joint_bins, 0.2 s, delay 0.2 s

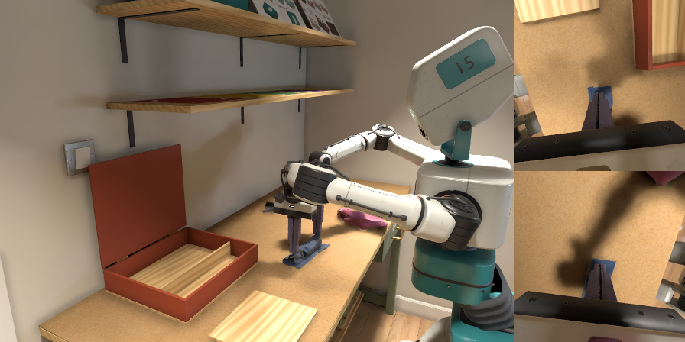R joints 109 21 -110 90 109 -78 -27, 479 -77 56, 0 1 -100, -100 -1 0, 2. L joints 108 25 -108 90 106 -80 -28, 487 106 58, 0 0 -100, 100 1 0, 2. Torso joints 255. Base. Camera 30 1109 596, 49 -83 -25, -86 -51 -1

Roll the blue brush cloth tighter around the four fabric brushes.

129 125 126 119 131 128 121 6 129 124 125 118 131 128 121 6 129 128 128 128
